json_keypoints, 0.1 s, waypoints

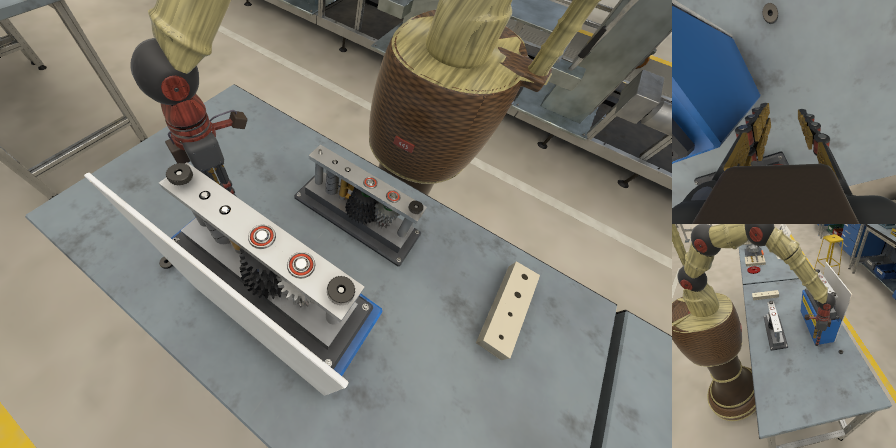R 642 -235 132, -1 1 -100, -33 -94 -1, 46. Base. Camera 839 164 675, -46 -24 -86, -58 81 8
{"arm": {"points": [643.3, -236.2, 252.2, 653.0, -204.0, 132.4, 631.2, -266.2, 132.0]}, "base": [0.0, 0.0, 0.000]}

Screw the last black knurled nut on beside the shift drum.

{"arm": {"points": [695.2, -251.4, 238.9, 700.0, -219.1, 118.9, 689.3, -284.1, 119.0]}, "base": [0.6, -0.1, -0.001]}
